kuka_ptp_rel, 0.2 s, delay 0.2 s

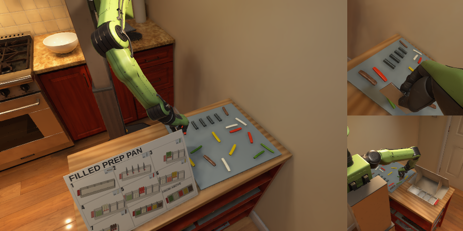R joints -59 73 75 23 64, 205 -551 122, -5 2 -100, 98 22 -4, 0, tips 15 39 124, 24 53 126, 6 53 125, -10 42 57. Torso joints 917. Base. Camera 19 -1145 830, 20 69 -69, 96 -29 -1

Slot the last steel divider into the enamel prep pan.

PTP_REL {A1 0.06, A2 -0.04, A3 0.02, A4 -0.05, A5 -0.03}
SET_base({forward -52.6, left 0.0, turn_left 0.00})
